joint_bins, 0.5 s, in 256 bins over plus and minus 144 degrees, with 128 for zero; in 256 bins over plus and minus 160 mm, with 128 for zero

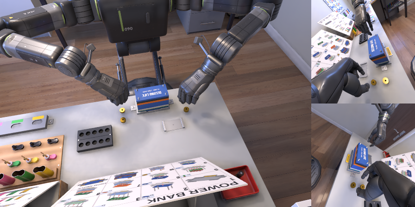R joints 117 56 -105 118 106 -49 -13, 439 -126 80, 0 0 -100, 32 95 0, 18, tips 15 22 124, 15 66 125, 6 44 74, -10 40 66, -21 40 59. L joints 111 52 -98 107 107 -53 -18, 490 130 83, 0 0 -100, -36 93 0, 16, tips 15 -25 124, 15 -69 125, 6 -43 74, -10 -40 66, -21 -39 59. Torso joints 174. Base. Camera 899 -52 669, -57 8 -82, 19 98 -3

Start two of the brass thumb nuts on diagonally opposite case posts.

125 128 127 128 125 131 128 43 128 131 128 128 130 128 128 128 128 128 128 129 128 128 129 126 128 125 128 126 132 127 43 128 128 128 128 128 128 128 128 128 128 128 128 128 128 128 127 128 128 128
